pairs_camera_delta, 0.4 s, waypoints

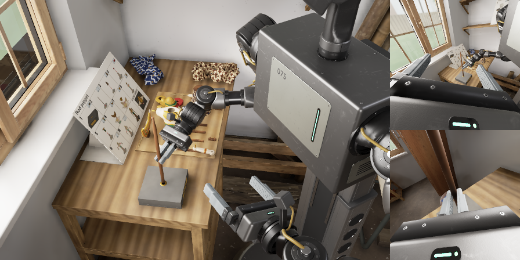R -123 103 1389, -57 78 -28, -78 -41 47, 11. L 78 115 796, -50 -53 69, 83 -5 56, 110. Base. Camera 1941, -5 -72 -69

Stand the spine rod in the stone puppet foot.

R: position x=+0 y=+12 z=+12 rotation rx=-0.2 ry=+0.2 rz=-0.3 grip=-11 | L: position x=+0 y=+0 z=+0 | base forward=+0 left=+0 turn_left=+0.0
